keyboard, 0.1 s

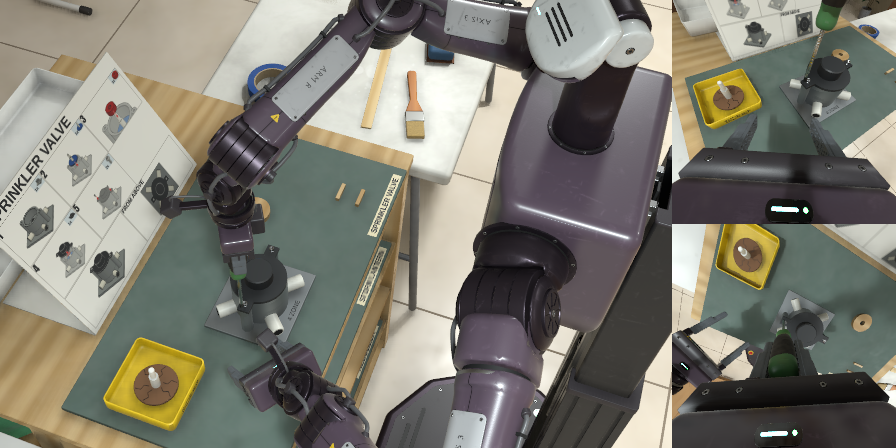R -137 1185 780, 0 100 0, -19 0 98, 29. L -108 1303 662, -44 65 62, 82 0 58, 76. Base. Camera 1434, 1 81 58, 100 -1 0

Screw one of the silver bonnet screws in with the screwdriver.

R> d1 s1 e11 x29
